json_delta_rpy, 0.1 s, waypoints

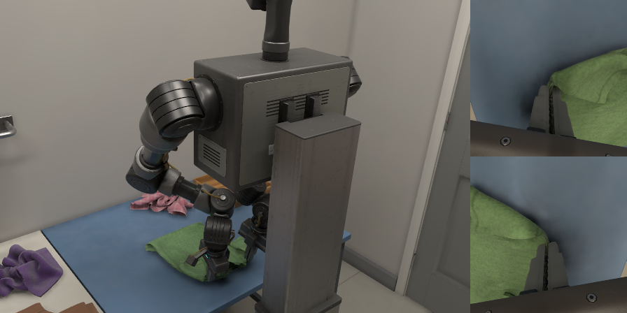R 186 -72 831, 23 10 -97, -92 -29 -25, 2. L 173 87 830, 25 -7 -97, 96 -14 25, 2. Base. Camera -766 727 1755, 72 -55 -41, -59 -81 4

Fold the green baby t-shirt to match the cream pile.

{"right": {"position": {"x": -0.9, "y": 0.3, "z": -6.4}, "rotation": {"roll": 0.5, "pitch": -0.3, "yaw": 0.0}, "grip": 0.13}, "left": {"position": {"x": -0.9, "y": 0.1, "z": -5.0}, "grip": 0.13}, "base": {"forward": -0.2, "left": 0.0, "turn_left": 0.0}}
